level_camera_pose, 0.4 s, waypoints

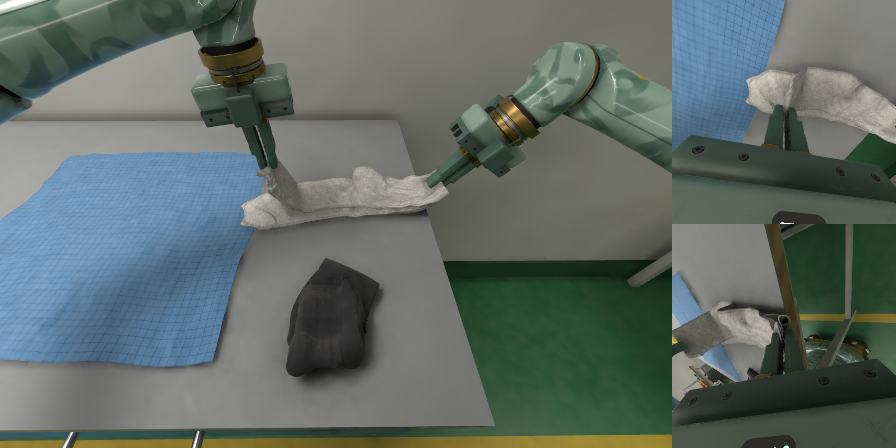R 175 307 373, -58 81 1, 81 58 0, 5. L -104 244 349, 9 100 0, 99 -9 14, 5. Base. Head 0 48. Camera 487, 0 74 67, 100 0 0
R544577343442581501581558500005 L474561337509600500599491514005 B500500500 E500500

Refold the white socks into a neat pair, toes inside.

R544577343441581501581559500000 L494559339495600500600505507007
